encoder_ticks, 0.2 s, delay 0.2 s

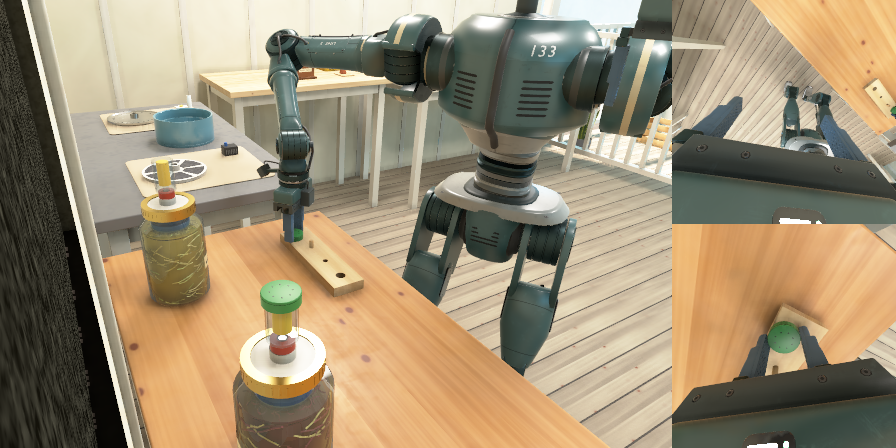R joints 78 90 -116 127 -115 60 122, 266 -376 37, 1 0 -100, -98 -21 -1, 42. L joints -12 131 42 114 -44 93 -135, 331 253 437, 0 0 -100, 0 -100 0, 110. Torso joints 437. Base. Camera 1072 226 568, -76 -46 -45, -53 85 2
2939,3074,726,3490,737,2732,3430,42,1907,3535,2527,3346,1548,3103,514,110,437,0,0,2048

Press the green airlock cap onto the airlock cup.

2950,3089,743,3503,755,2756,3417,31,1907,3534,2527,3346,1548,3103,514,110,437,0,0,2048
